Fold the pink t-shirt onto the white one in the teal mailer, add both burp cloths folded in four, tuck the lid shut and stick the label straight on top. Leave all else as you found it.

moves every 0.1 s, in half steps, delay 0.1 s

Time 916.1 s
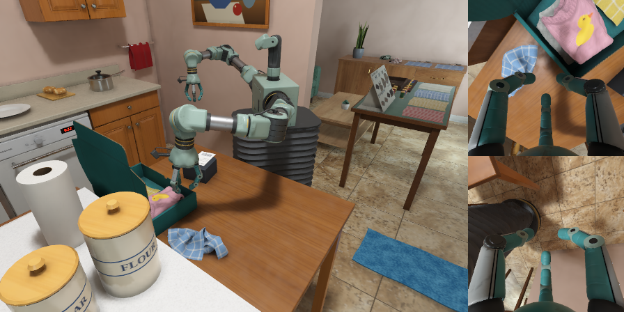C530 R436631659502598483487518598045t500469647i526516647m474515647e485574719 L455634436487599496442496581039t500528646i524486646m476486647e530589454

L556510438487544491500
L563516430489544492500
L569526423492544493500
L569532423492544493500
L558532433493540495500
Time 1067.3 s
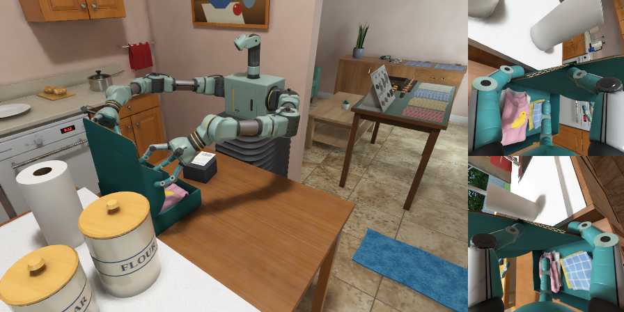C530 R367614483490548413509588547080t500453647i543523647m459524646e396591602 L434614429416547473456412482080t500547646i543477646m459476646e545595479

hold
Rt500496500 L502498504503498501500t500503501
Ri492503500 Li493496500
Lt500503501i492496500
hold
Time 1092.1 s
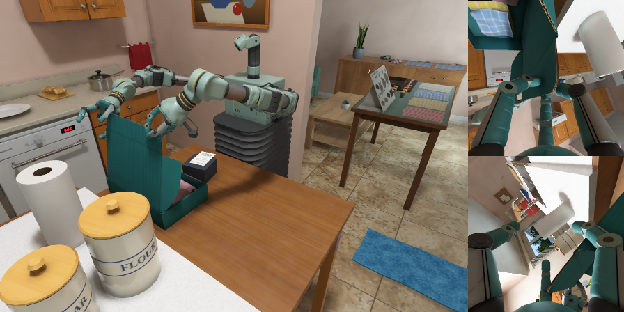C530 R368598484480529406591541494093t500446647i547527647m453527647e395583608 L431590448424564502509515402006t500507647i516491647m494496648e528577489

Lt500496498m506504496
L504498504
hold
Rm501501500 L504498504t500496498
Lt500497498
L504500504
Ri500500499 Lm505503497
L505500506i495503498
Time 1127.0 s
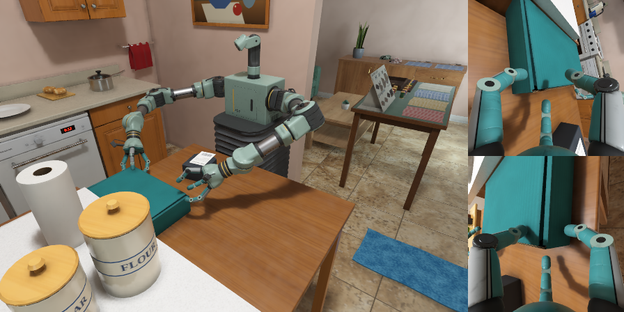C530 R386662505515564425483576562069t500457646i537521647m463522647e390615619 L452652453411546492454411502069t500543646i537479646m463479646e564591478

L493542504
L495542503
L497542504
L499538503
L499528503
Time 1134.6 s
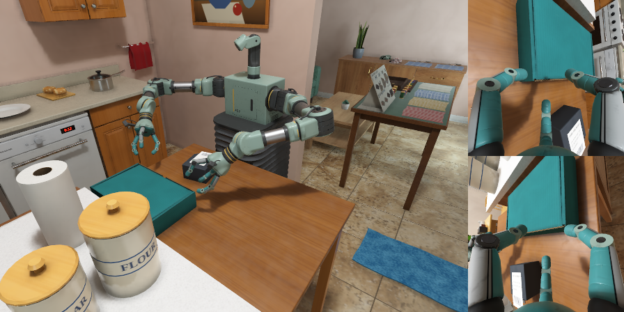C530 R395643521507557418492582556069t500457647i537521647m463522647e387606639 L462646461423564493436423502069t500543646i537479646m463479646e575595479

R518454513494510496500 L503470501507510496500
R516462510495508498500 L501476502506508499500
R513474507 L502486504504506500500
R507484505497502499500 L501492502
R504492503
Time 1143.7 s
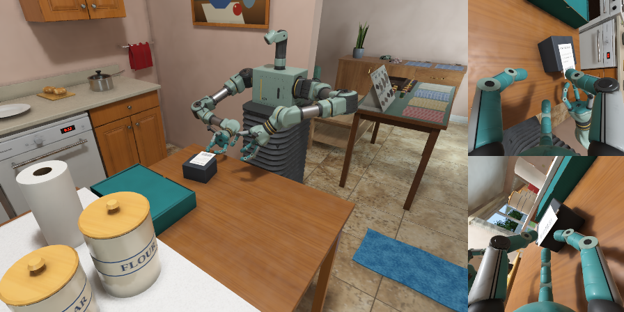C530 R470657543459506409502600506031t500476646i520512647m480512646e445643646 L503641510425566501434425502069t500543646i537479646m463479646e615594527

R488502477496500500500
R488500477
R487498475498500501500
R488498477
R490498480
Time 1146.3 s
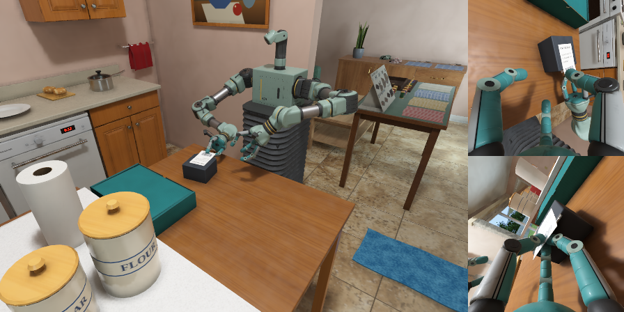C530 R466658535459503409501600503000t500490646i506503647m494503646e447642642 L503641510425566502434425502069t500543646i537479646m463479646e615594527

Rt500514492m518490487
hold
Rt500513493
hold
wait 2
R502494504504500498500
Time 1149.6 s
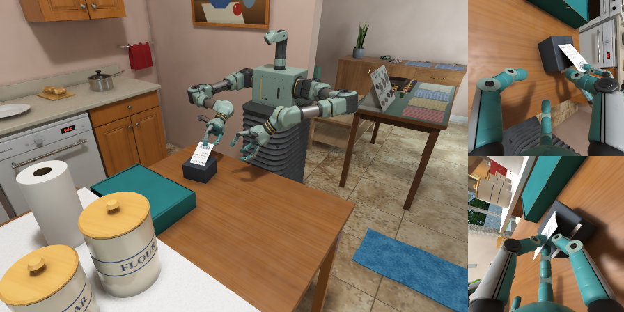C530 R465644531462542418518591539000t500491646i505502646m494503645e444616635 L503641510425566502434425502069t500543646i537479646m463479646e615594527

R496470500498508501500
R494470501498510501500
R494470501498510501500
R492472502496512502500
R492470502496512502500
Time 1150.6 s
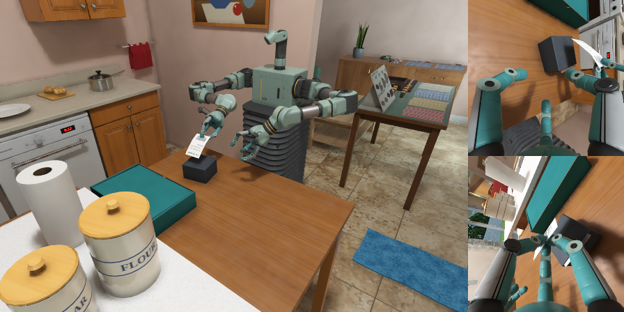C530 R461633530450539423522592533000t500491646i505502646m494503645e446611631 L503641510425566501434425502069t500543646i537479646m463479646e615594527

R495480503496512502500
hold
R499492503
hold
hold
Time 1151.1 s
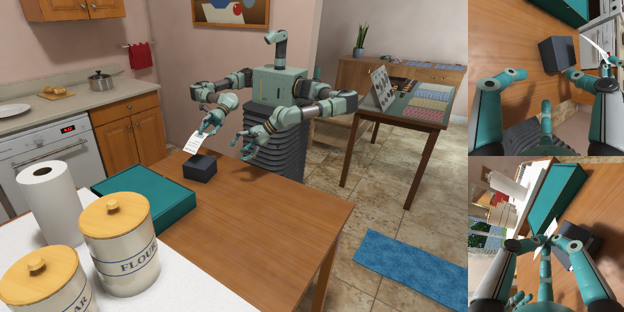C530 R460630530444537426523593529000t500491646i505502646m494503645e448610628 L503641510425566502434425502069t500543646i537479646m463479646e615594527

B502500500
B508500500
B516500500
L497500499 B525500500
B533500500
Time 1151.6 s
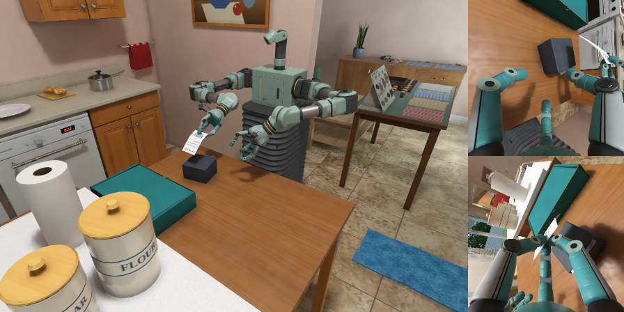C530 R459629529444537426522593529000t500491646i505502646m494503645e446610626 L502641508424565501435424503069t500543646i537479646m463479646e613594525

B540500500
B545500500
B549500500
B551500500
B552500500
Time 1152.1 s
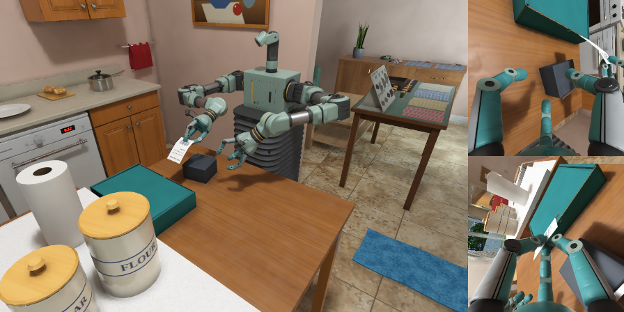C530 R444630511444537426523593529000t500491646i505502646m494503645e433611609 L487641491425566502434425502069t500543646i537479646m463479646e599594508

B551500501
B549500501
B545500500
B540500500
B534500500
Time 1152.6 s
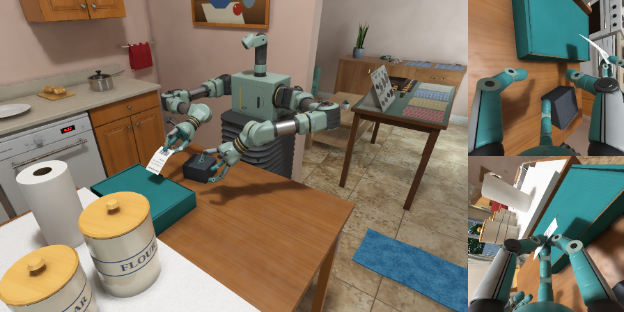C530 R428630491444537426523593530000t500491646i505502646m494503645e416610589 L471641470425566501434425502069t500543646i537479646m463479646e583594488

B526500500
B517500500
B508500500
hold
hold
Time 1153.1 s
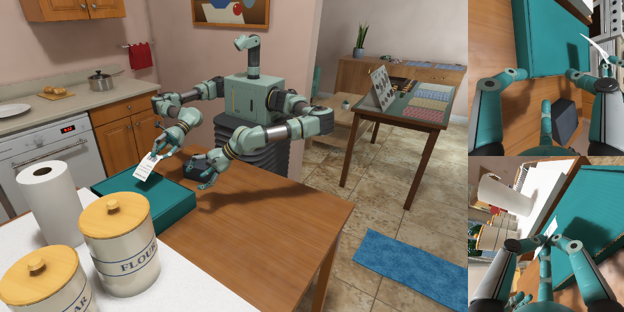C530 R420630481444537426523593530000t500491646i505502646m494503645e408610579 L463641460425566502434425502069t500543646i537479646m463479646e576593479

hold
hold
hold
hold
hold
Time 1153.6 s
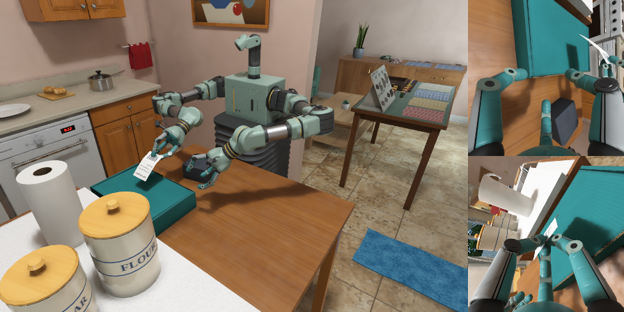C530 R420630481444537426523593529000t500491646i505502646m494503645e408610579 L463641461425566501434425502069t500543646i537479646m463479646e575594479

R498498501 L497494504t500499500i499500500m501501500
R494500496 L493492499t500490500i492505500m508505500
R486504489498502501500 L485490496500498500500t500489500i490506500m510506500
R480506483 L478486491503498501500t500488500i490506500m510506500
R479508479 L470482490t500489500i490505500m510505500
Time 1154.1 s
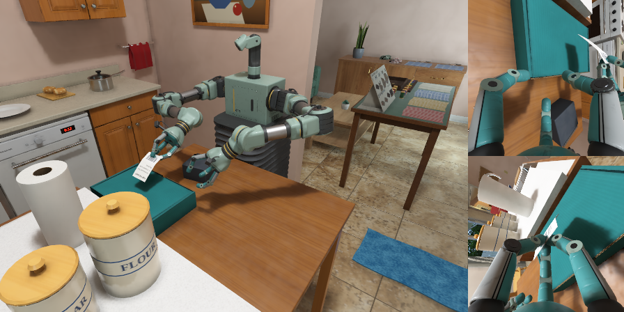C530 R419631481444537426523593529000t500491646i505502646m494503645e408611579 L462641460425566501434425502055t500536646i531482646m469482646e574594479

R479510479498500501500 L465480488503498501500t500489500i490505500m510505500
R479514479 L462480486501498502500t500489500i490505500m510506500
R479518479 L459482485501496502500t500490500i490506500m510506500
R479522477 L457484486t500497499i496502499m504502499
R482524478 L455488487501498502500t500498500i498501500m502501500
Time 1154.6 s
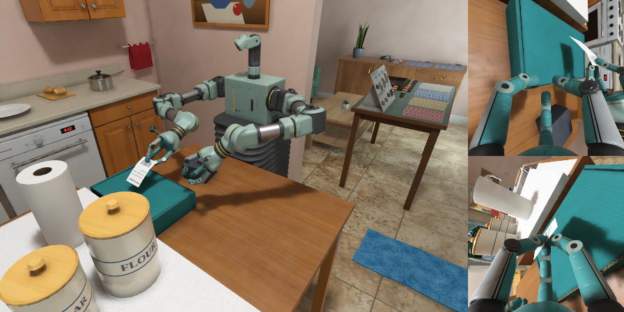C530 R415633476443536426522593528000t500491646i505502646m494503645e409612578 L455638457424565501435424500023t500519646i517490646m483490647e567593478

R484526481 L455492487t500498500i498502499m503502499
R487524484 L452494488t500493497i492505496m509505496
R490522489 L445496489499498503500t500499500i499501500m501501500
R494518496 L441498489t500496499i494503498m505503498
R496516500 L436500489496498502500t500502502i502499502m497498502
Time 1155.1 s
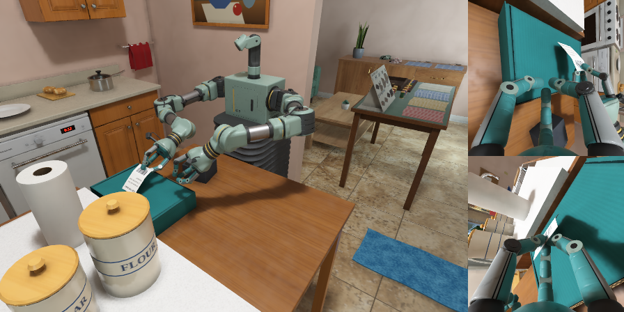C530 R411639471443536426522593528000t500491646i505502646m494503645e411615577 L445636454423564501436423499008t500513645i511494644m490494644e557594478

R498514501502500499500 L433500491t500499499i498501499m503501499
R498514501 L432500494t500502501i503498502m497498502
R499512503502500499500 L436500496498500501500
R502514504503500496500 L439500499
R503514505503500496500 L443500502499500503500
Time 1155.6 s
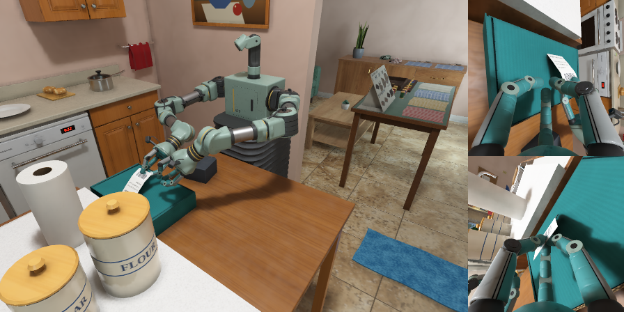C530 R411643471443537426522593529000t500491646i505502646m494503645e411616576 L432637451423564500436423499012t500515646i512493646m489493646e542596480

R504514509504500496500 L447504506
R507514510505500497500 L451506509
R508514512505500497500 L452510511
R508512512504500496500 L452512511499498503500
R508512512504500496500 L453518513
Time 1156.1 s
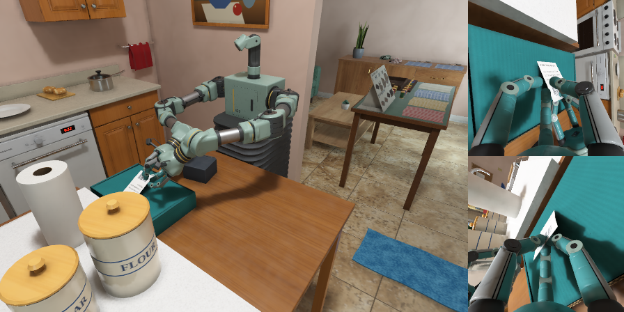C530 R412646472444540427524592532000t500491646i505502646m494503645e411618577 L421638452422563500437422499013t500515646i513493646m487493646e530599483

R506512513504500496500 L453518513
R506514513505500497500 L455518513
R505514511505500497500 L460520513498500501500
R507512510505500497500 L465518511
R506510508 L471516510
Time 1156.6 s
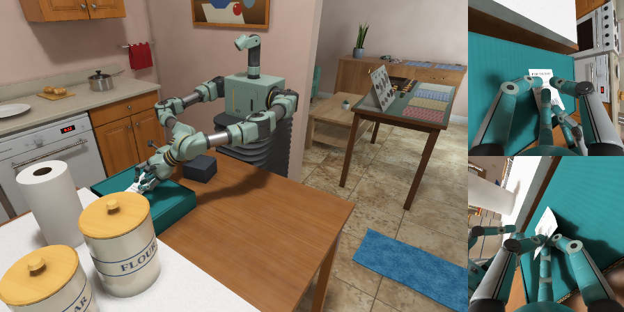C530 R413650474445544429527590535000t500491646i505502646m494503645e411619577 L411643454422562500438422499013t500515646i513493646m487493646e520603488

R506506508503500496500 L478512509
R505504506 L485508510
hold
hold
hold
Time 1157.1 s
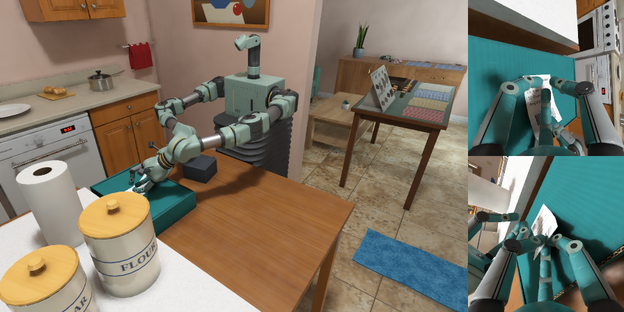C530 R414652475446547430529588537000t500491646i505502646m494503645e411619577 L406646455422562499438422500013t500515646i513493646m487493646e513605491

hold
hold
hold
L504494507
L504494509501500502500
hold
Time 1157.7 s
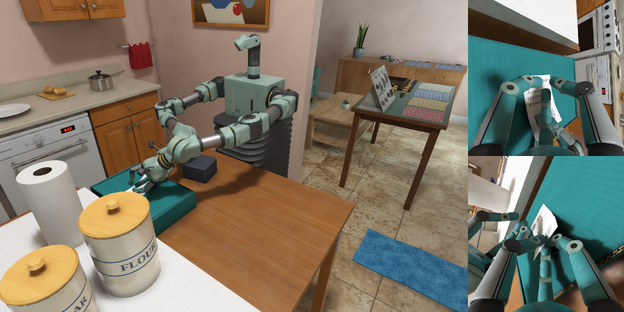C530 R414652475446547430529588537000t500491646i505502646m494503645e411619577 L406646455422562499438422500013t500515646i513493646m487493646e513606491

hold
hold
L503502505
L503508505
L503516505
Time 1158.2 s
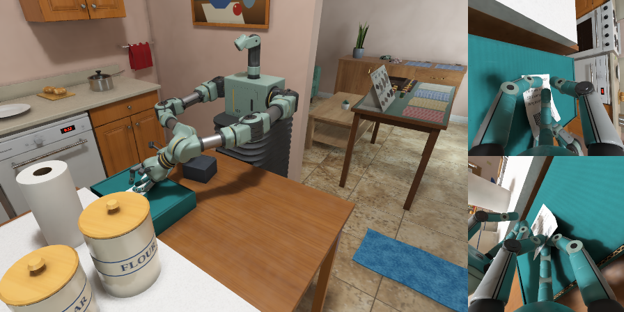C530 R414652475446547430529588537000t500491646i505502646m494503645e411619577 L406646455421562500438421499013t500515646i513493646m487493646e514606491

L504522507
L504524507
L504522507
L503516505
L503510505
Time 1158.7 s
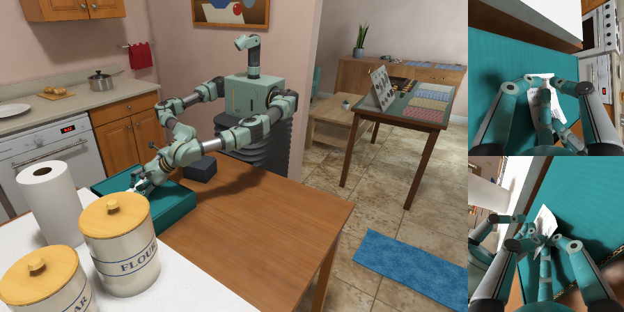C530 R414652475446547430529588537000t500491646i505502646m494503645e411619577 L406650455421562500438421499013t500515646i513493646m487493646e514608491

L503508505
L503506505
L503504505
L503504505
hold
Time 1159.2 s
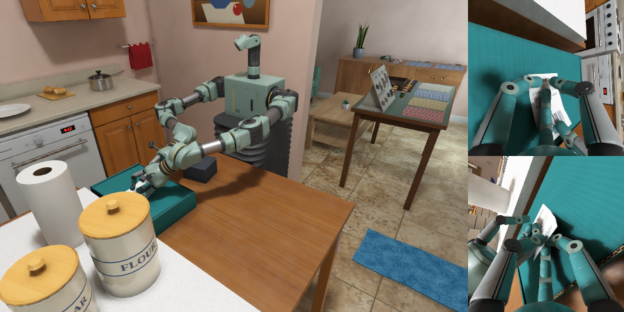C530 R414652475446547430529588537000t500491646i505502646m494503645e411619577 L406653456421561500439421499013t500515646i513493646m487493646e514610491

hold
hold
Rt500510494i486492490m513493491 Lm499497500
Rt500503498i495497497m505497497
R502496504t500499500i501500500m499500500 Lm499497501
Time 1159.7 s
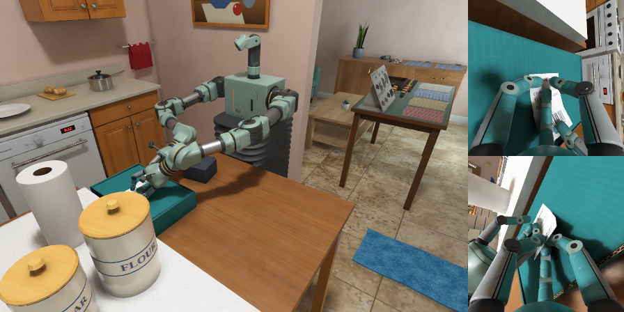C530 R414652475446547430529588537000t500491646i505502646m494503646e411619577 L406653456421562500438421499013t500515646i513493646m488494646e513610491

Rt500498500i502501500m498501500 Lm499496501
Rt500497500i503502500m497501500 Lm499496501
Rt500496500i504502500m497502500 L504498504m499497501
Rt500488500i514508500m488507500
Rt500488500i519511499m483509500 Lm500497501
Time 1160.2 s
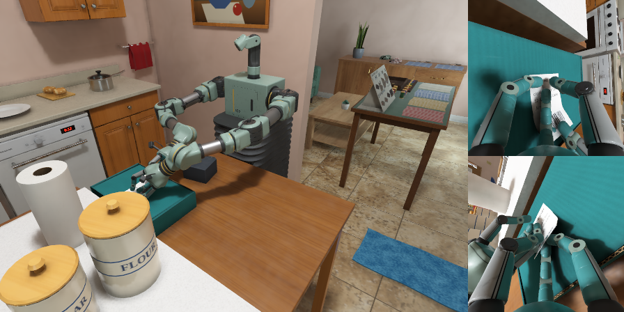C530 R414652475446547430529588537007t500486646i508505646m491506646e411619577 L405653456421562500438421499014t500515646i513493646m486493646e513610491

Ri520511499m483509499 Li501499501
Ri517508500m492504501
Ri513505501m500501501
R500496504m503499501
R501494506i506501501
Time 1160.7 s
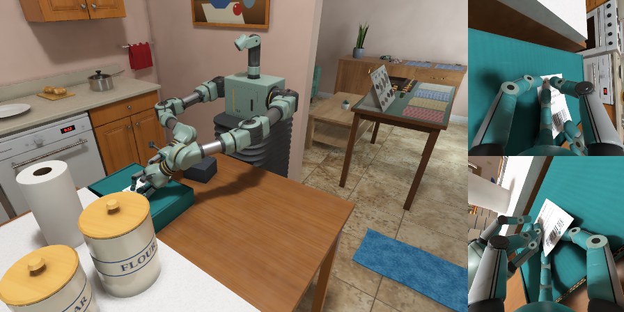C530 R414652475446547430529588537040t500475646i527517645m476514647e411619577 L406653456421561500439421499014t500515646i513493647m486492647e514610491

R504492507t500499501i504499502
R505490511502500499500i499497502 Lm501498500
R510490511i492496501
R512490514504500498500
R512488514504500498500i494498500
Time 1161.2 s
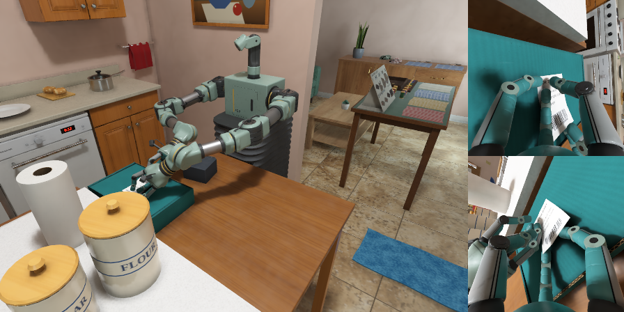C530 R415651476447547430529588538039t500474647i527514647m478513646e410619578 L406653456421561500439421499014t500515646i513493647m487492647e514610491

R513486516505500497500
R513486516504500496500
R513486518506500495500
R513486518506500495500
R513484516508500494500 Lm502498500
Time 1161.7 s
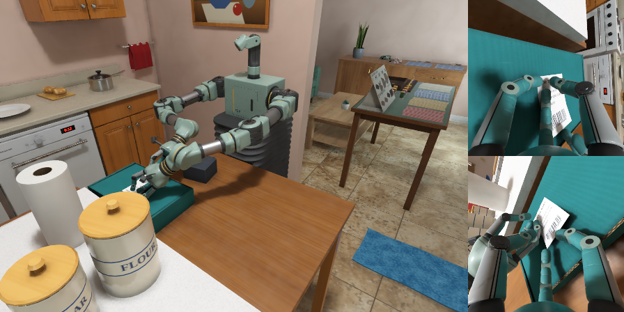C530 R417649479448551432531586541036t500474647i523513647m478513646e410617578 L406653456421561500439421499014t500515646i513493647m487492647e514610491

R512486514506500495500 Li500498500
R508488512506500495500 Lm501498501
hold
hold
hold
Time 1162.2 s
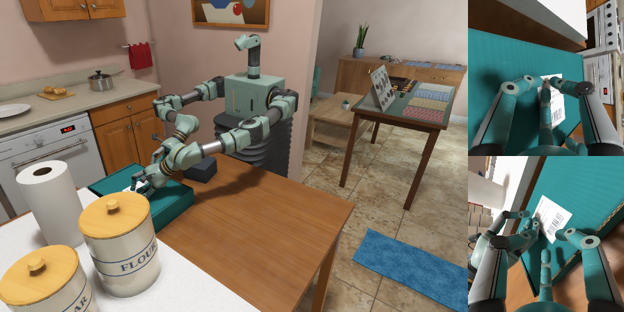C530 R419647481450556434534583544036t500474647i522513647m478513646e409614579 L406653456421561500439421499013t500515646i513492646m488492647e514610491

hold
R496496502 L506488504
R492494502500498500500 L511478504m499498500
R482494500502494499500 L519462502
R476492501504492498500 L526450503i500501500m499501499
R470492499504492498500 L540446500
